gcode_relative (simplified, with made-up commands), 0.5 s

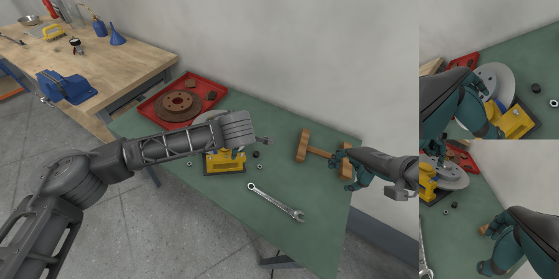R 468 -344 188, 0 -1 -100, 99 16 0, 51, tips 15 14 124, 23 80 125, 6 80 125, -10 40 66. L 586 -52 143, -1 -1 -100, -100 -1 1, 50, tips 15 0 124, 15 -88 125, 6 -44 74, -10 -40 66. Base. Camera 235 5 624, 61 4 -79, 7 -100 0

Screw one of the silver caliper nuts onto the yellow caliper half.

T1 G91 G1 X0.0 Y0.0 Z0.0 A0.0 B0.0 C0.0 S51.4
T2 G91 G1 X-5.7 Y-101.8 Z-60.2 A0.6 B-0.3 C-24.7 S21.6
T2 M100 (thumb) 0.0 -16.8 0.1
T2 M100 (index) 0.0 13.5 0.1
